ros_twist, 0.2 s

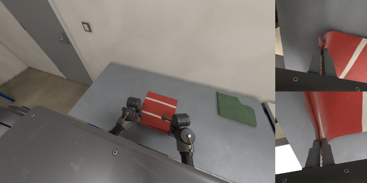R 357 -133 888, -9 0 -100, 100 -4 -9, 6. L 368 113 888, -9 -16 -98, 100 -4 -9, 4. Base. Head 20 54. Camera 119 25 1626, 55 20 -81, 34 -94 0

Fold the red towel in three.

right_twist: {linear: {x: 0.079, y: 0.001, z: 0.030}, angular: {x: 0.00, y: 0.07, z: 0.00}}
right_gripper: {position: 0.007}
left_twist: {linear: {x: 0.076, y: -0.004, z: 0.030}, angular: {x: -0.03, y: 0.06, z: 0.00}}
left_gripper: {position: 0.000}
cmd_vel: {linear: {x: 0.000, y: 0.000}, angular: {z: 0.00}}
head: {pan: 0.00, tilt: 0.00}
